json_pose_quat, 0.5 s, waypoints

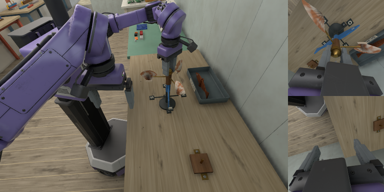R 344 -248 1090, 0 0 -100, 99 17 0, 94. L 469 25 1024, 0 0 -100, 55 83 0, 29. Base. Camera 529 -489 1402, -24 65 -72, 96 26 -8
{"right": {"position": [0.344, -0.248, 1.090], "rotation": [0.001, 0.646, 0.763, 0.002], "gripper": 0.094}, "left": {"position": [0.469, 0.025, 1.024], "rotation": [0.001, -0.287, -0.958, -0.001], "gripper": 0.029}, "base": [0.000, 0.000, 0.000]}

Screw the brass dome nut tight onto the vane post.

{"right": {"position": [0.344, -0.248, 1.091], "rotation": [0.002, 0.646, 0.763, 0.001]}, "left": {"position": [0.470, 0.025, 1.025], "rotation": [0.001, -0.654, -0.757, -0.001], "gripper": 0.000}, "base": [0.000, 0.000, 0.001]}
